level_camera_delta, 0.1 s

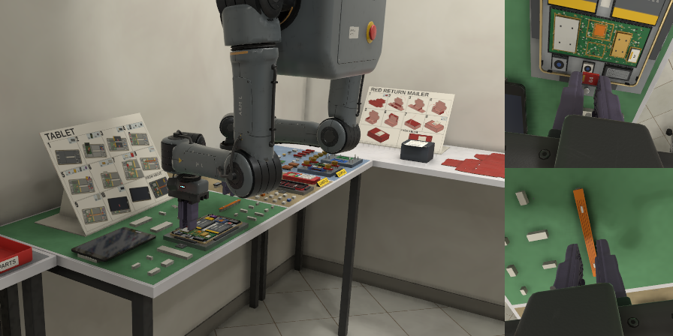R -52 529 1707, 0 100 -1, -86 0 51, 17. L -150 530 1406, -1 100 -1, 86 0 -51, 15. Base. Camera 583, 1 26 97, 100 -3 0

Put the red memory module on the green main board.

R501500500501499500500 L511505515501499499498 B500500500
